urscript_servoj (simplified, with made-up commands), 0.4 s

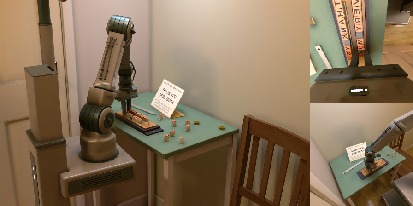R joints -31 26 23 117 -16 40 -34, 339 341 46, 0 0 -100, -99 -16 0, 15. Torso joints 449. Base. Camera -496 -1549 843, 44 83 -34, 88 -47 0
servoj([-0.5494, 0.4596, 0.4099, 2.0372, -0.2861, 0.6997, -0.5849])
rq_move(220)
set_torso([0.449])
set_base([0.000, 0.000, 0.0000])

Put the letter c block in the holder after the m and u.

servoj([-0.5481, 0.4652, 0.4056, 2.0453, -0.2910, 0.6857, -0.5839])
rq_move(227)
